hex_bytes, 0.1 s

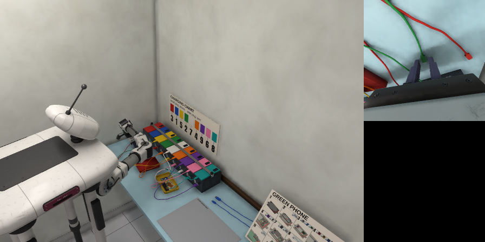R -313 1272 1675, 28 95 12, -40 0 92, 23. Base. Camera 1297, 1 53 85, 100 -3 0

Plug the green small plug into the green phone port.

80C7FE82A80080580FCAF800800800
